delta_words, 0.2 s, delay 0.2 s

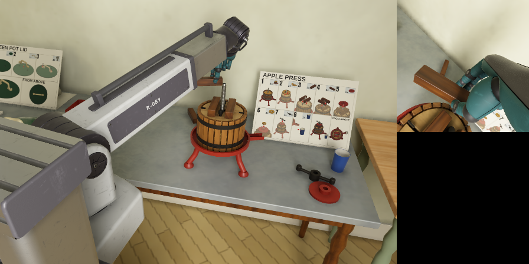R 75 445 1087, -13 99 -3, -6 2 100, 22, tips 15 27 122, 24 64 123, 6 65 123, -7 29 65, -16 31 57. Base. Camera 771, 2 53 84, 100 -3 0

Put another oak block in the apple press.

R right 18 up 2 near 6 cw 3 close 15t504530487i497482495m499486494r500500498l501500501
